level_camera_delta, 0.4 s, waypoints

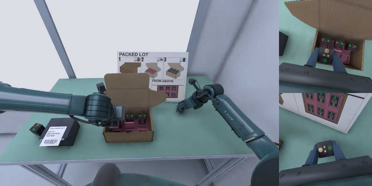R 239 515 477, -31 85 43, 82 0 58, 38. L -110 415 321, -2 85 53, 100 1 2, 38. Base. Camera 572, 0 67 75, 100 0 0

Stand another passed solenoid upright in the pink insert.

R500502500500500500490 L500548500500500500490 B500500500
